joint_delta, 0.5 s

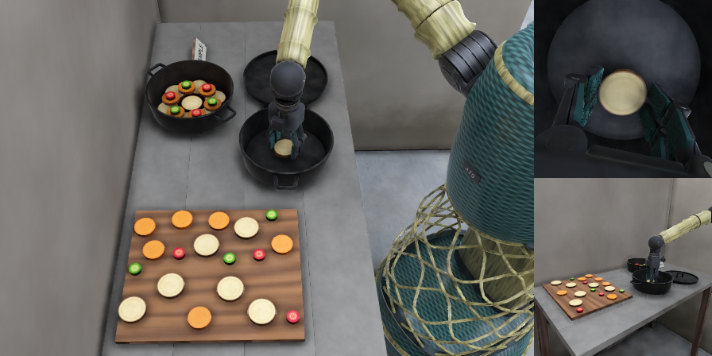R joints 150 64 21 134 -81 -67 19, 513 -353 859, 0 0 -100, -56 83 0, 60. Torso joints 538. Base. Camera 993 575 1993, -26 -57 -78, -91 42 0

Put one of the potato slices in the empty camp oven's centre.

R476495497499481519511499 B500500500
